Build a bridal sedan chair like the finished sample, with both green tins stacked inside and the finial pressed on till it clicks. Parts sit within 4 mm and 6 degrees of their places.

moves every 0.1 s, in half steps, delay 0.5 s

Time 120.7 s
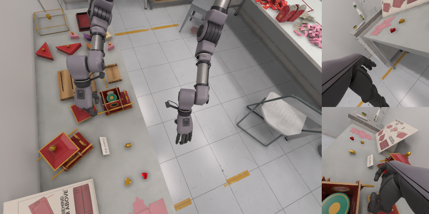C564 R435672328512599504489506401019t516523608i523568610m505544572r489541564l473538559e436624432 L539691302500600500492500600096t515512623i526395624m505394625r484394622l460398603e567615399

R486502580503536503500
R486500580504536505500
R486500580502538506500
R488502580501538504500
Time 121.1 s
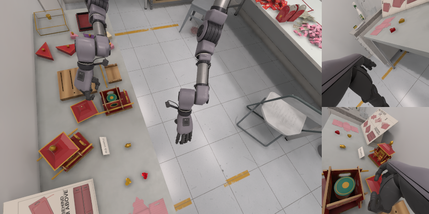C564 R431667347509600503458506409017t515524608i523568610m505544574r489540566l473538559e430620452 L539691303500600500492500600096t515512623i526395624m505394625r484394622l460398603e567615399

R486508580501538504500
R485514578501536504500
R486522580501538504500
R486532582501538504500
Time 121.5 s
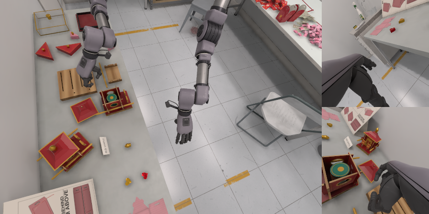C564 R429667362507600503438506422017t515524608i523568610m505544574r489540566l473538559e429617462 L539691303500600500492500600096t515512623i526395624m505394625r484394622l460398603e567615399

R486542580501538504500
R486550580501536504500
R487556578501536504500
R486558576501536504500
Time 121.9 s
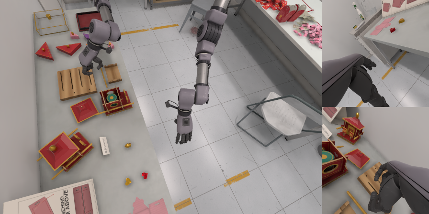C564 R426669379505600501418504443017t515524608i523568610m505544574r489540566l473538559e431613475 L539691302500600500492500600096t515512623i526395624m505394625r484394622l460398603e567615399

R488550562501530504500
R491534545499522503500
R495518525
R499506509500504500500
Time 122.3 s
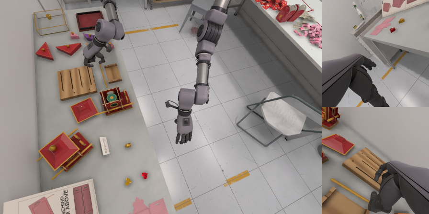C564 R422679399502600500404502471017t515524608i523568610m505544574r489540566l473538559e440611487 L539691302500600500492500600096t515512623i526395624m505394625r484394622l460398603e567615399

R500500500
hold
hold
hold
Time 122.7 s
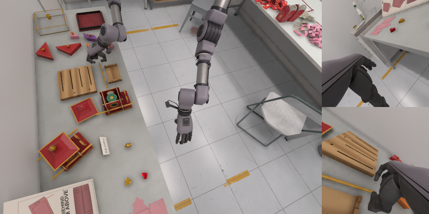C564 R420688411500600499400500491017t515524608i523568610m505544574r489540566l473538559e444610491 L539691302500600500492500600096t515512623i526395624m505394625r484394622l460398603e567615399

R499518498t500502500i500497500
R499534498t500504500i500495500
R499538498
R500532500t500503500i500495500
